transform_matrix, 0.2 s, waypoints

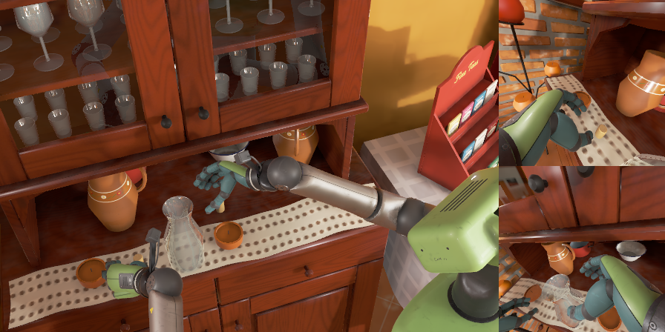R 681 73 213, 26 71 -65, 94 -34 0, 71, tips 15 4 125, 21 90 125, 4 90 125, -12 91 122, -27 92 108. L 710 285 92, 59 -40 -70, -57 -82 0, 39, tips 15 -20 124, 24 -74 125, 6 -74 125, -10 -40 66, -21 -39 60. Camera -146 556 1249, 57 -42 -71, -62 -78 -4
right matrix: 0.226 0.940 0.257 0.681 0.613 -0.343 0.712 0.073 0.757 -0.003 -0.653 0.213; gripper: 0.071; thumb: 0.015 0.004 0.125; index: 0.021 0.090 0.125; middle: 0.004 0.090 0.125; ring: -0.012 0.091 0.122; little: -0.027 0.092 0.108
left matrix: 0.579 -0.567 0.586 0.710 -0.398 -0.824 -0.404 0.285 0.712 0.000 -0.702 0.092; gripper: 0.039; thumb: 0.015 -0.020 0.124; index: 0.024 -0.074 0.125; middle: 0.006 -0.074 0.125; ring: -0.010 -0.040 0.066; little: -0.021 -0.039 0.060

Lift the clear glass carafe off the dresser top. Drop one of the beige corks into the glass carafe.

right matrix: 0.226 0.940 0.257 0.685 0.613 -0.342 0.712 0.084 0.757 -0.004 -0.653 0.202; thumb: 0.015 0.004 0.124
left matrix: 0.579 -0.567 0.586 0.718 -0.398 -0.823 -0.404 0.277 0.712 0.001 -0.702 0.080
